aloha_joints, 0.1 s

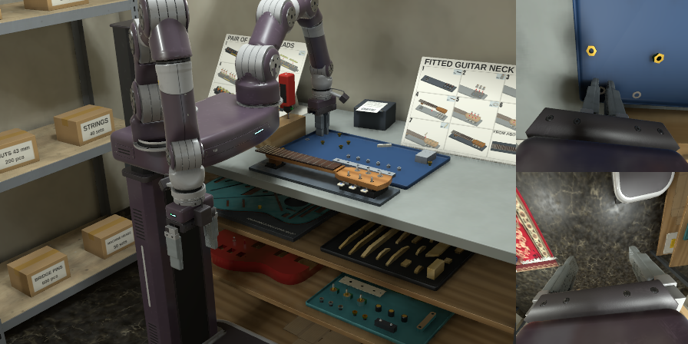R joints 32 22 28 120 0 9 -32, 300 -337 87, 0 0 -100, 0 100 0, 94. L joints 100 45 28 83 0 24 72, -9 601 18, 0 0 -100, -15 -99 0, 15. Torso joints 748. Base. Camera 1188 -1164 767, -60 70 -39, 77 63 -5
[1.738, 0.792, 0.487, 1.443, 0.001, 0.415, 1.251, 0.16, 0.556, 0.388, 0.495, 2.097, 0.002, 0.163, -0.558, 1.00, 0.748, 0.000, 0.000, 0.000]

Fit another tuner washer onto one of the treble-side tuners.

[1.737, 0.798, 0.486, 1.438, 0.001, 0.415, 1.252, 0.32, 0.555, 0.387, 0.495, 2.098, 0.001, 0.163, -0.556, 1.00, 0.747, 0.000, 0.000, 0.000]
